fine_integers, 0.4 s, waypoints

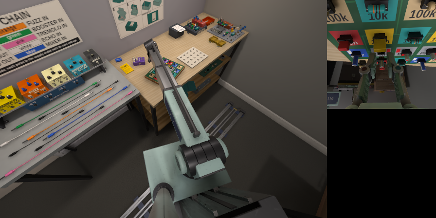R 744 -51 60, -39 -33 -86, 66 -76 0, 20. Base. Camera 18 152 790, 47 -13 -87, -27 -96 0
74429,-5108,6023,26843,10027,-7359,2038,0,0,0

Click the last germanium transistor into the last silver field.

74452,-4994,5264,26908,10081,-7320,0,12,-16,0
